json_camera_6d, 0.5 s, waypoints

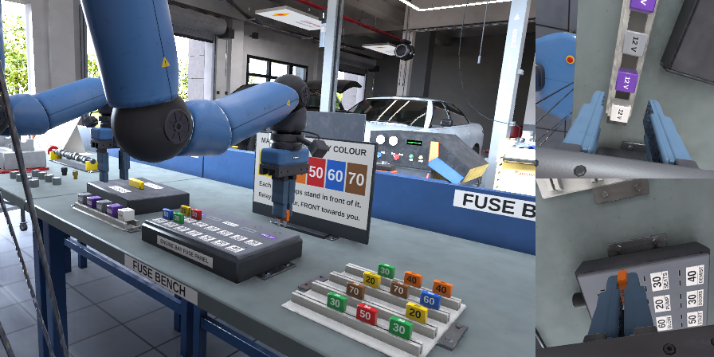R 29 63 788, -5 98 17, -65 10 -75, 8. L -392 -7 1018, -5 98 18, 65 -10 75, 44. Base. Camera 1176, 5 -98 -18
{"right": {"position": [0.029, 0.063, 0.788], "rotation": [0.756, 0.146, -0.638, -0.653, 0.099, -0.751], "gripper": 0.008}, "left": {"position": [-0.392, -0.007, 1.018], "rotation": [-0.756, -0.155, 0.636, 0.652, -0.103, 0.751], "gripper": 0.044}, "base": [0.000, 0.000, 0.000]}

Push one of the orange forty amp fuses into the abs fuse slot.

{"right": {"position": [-0.096, 0.044, 0.870], "rotation": [0.755, 0.152, -0.637, -0.653, 0.099, -0.751], "gripper": 0.000}, "left": {"position": [-0.392, -0.007, 1.018], "rotation": [-0.756, -0.155, 0.636, 0.653, -0.103, 0.751], "gripper": 0.044}, "base": [0.000, 0.000, 0.000]}
